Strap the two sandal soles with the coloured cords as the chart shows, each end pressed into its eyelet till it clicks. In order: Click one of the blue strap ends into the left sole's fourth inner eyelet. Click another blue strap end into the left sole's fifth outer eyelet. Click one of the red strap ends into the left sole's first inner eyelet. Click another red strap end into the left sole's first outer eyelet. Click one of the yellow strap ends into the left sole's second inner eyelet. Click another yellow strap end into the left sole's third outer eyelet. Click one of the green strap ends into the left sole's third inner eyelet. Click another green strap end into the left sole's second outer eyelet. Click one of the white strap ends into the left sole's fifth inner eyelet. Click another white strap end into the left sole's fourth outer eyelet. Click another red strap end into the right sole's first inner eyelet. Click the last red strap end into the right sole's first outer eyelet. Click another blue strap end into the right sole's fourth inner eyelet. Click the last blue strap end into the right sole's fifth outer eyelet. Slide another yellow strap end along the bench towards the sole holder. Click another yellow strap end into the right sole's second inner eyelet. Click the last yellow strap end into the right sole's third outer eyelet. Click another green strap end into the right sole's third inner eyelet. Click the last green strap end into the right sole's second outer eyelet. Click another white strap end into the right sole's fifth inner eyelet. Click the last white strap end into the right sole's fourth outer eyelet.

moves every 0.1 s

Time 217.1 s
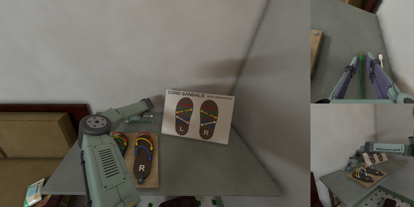C532 R449641416437572530506466594023e451571318

R488510504
R493509504
R496508503
R498505502
R498503501
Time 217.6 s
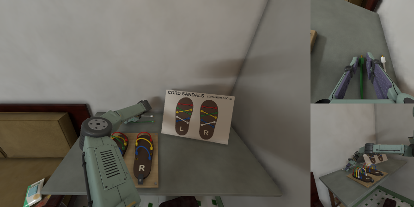C532 R446644417437572531506466594023e451574319

hold
hold
R499502501500500500477
hold
hold
hold
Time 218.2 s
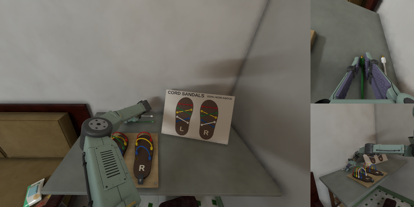C532 R446645417437572530506466594014e451575319

hold
hold
hold
hold
hold
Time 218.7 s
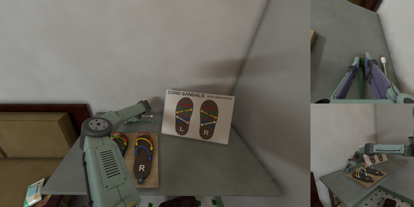C532 R446645418437572531506465594012e451575319

hold
R500497499
R501494499
R504487497
R508481494499500499500
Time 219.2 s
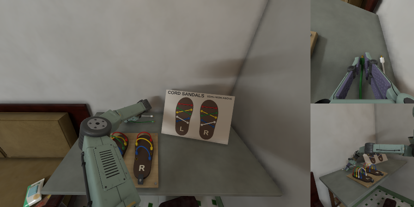C532 R446643417437572531506465594012e451573318

R512473491498500496500
R515466488498500493500
R520459485498500490500
R523453482497499489500
R525451480496499489500
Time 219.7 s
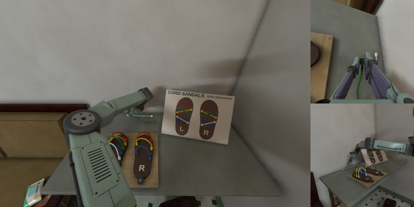C532 R456623410448580529502468595012e447562313

R527450479496500488500
R527449478497500488500
R528450478497500488500
R529457476496500489500
R531462473496500489500
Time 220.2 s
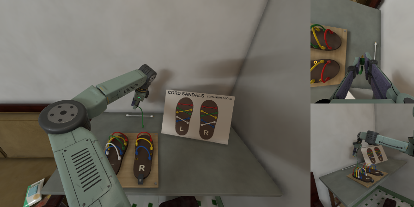C532 R469598399464590525496472596012e445550306

R532469469496499489500
R533476465496499488500
R535484461496500488500
R536491459496501489500e489503490
R539496456496503489500
